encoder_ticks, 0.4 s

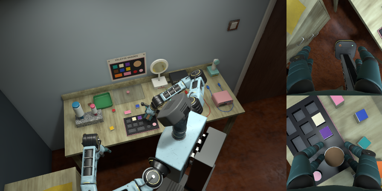R joints 62 79 -94 130 45 -53 140, 406 -262 35, 38 9 -92, 25 -97 0, 48, tips 19 -33 131, 19 32 131, -19 34 131, -19 -33 131. L joints 102 65 -90 119 -80 97 -35, 406 240 248, 0 0 -100, 0 -100 0, 112, tips 19 66 131, 19 -66 131, -19 -66 131, -19 66 131. Torso joints 688. Base. Camera -125 524 1440, 36 -52 -78, -85 -52 -5
2748,2945,979,3522,2563,1440,3644,48,19,-33,131,19,32,131,-19,34,131,-19,-33,131,3209,2784,1028,3404,1138,3154,1652,112,19,66,131,19,-66,131,-19,-66,131,-19,66,131,688,0,0,2048

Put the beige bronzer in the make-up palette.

2748,2946,979,3522,2563,1439,3644,65,19,-41,131,19,41,131,-19,31,130,-19,-31,131,3209,2784,1028,3405,1138,3154,1652,112,19,66,131,19,-66,131,-19,-66,131,-19,66,131,688,0,0,2048
